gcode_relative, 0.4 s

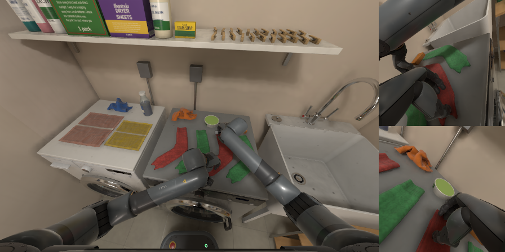R 634 -196 872, 1 1 -100, 100 2 1, 38, tips 17 19 123, 26 73 125, 6 74 125, -15 74 121. L 417 -107 867, 0 0 -100, -63 77 0, 37, tips 17 -19 124, 26 -73 125, 6 -73 125, -15 -74 121. Base. Head 0 46. Camera 130 0 1477, 70 0 -72, 0 -100 0

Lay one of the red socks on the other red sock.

T1 G91 G1 X0.5 Y-0.1 Z-2.2 A0.0 B0.0 C0.0 S37.3
T2 G91 G1 X0.0 Y0.0 Z0.0 A0.0 B0.0 C0.0 S37.6
